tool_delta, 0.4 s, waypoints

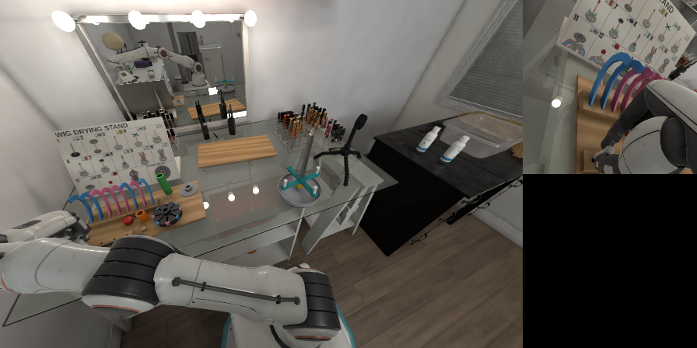R -609 573 264, 9 99 8, 6 -9 99, 0, tips 21 53 177, 23 81 178, 9 63 92, -15 60 81, -31 59 74. Base. Camera 631, 0 69 72, 100 0 0

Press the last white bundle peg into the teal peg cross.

R477517466501500503500t501513496i502487496m500501498r500501499l500501499 B500500500
